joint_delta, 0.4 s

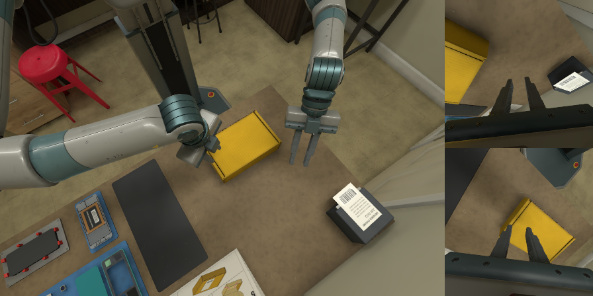R joints 74 34 -93 111 75 -75 49, 531 -92 134, 0 15 -99, -48 87 14, 34. L joints 43 33 -55 99 46 -65 5, 690 117 101, 44 -36 -82, 71 71 7, 30. Torso joints 804. Base. Camera 737 -153 718, -33 15 -93, 55 84 -6

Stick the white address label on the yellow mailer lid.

R477583561478549529670491 L497552447475372699278500 B500500500
